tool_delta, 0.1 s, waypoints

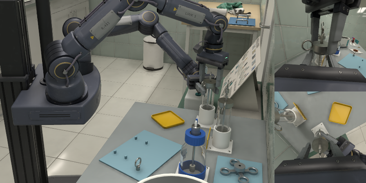R 280 503 1206, 0 100 0, -71 0 70, 62. L 281 541 1198, 16 0 -99, -99 0 -16, 43. Base. Camera 1486, 0 41 91, 100 -1 0

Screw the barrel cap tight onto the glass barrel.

R500500501500500500500 L500500499500500500487 B500500500
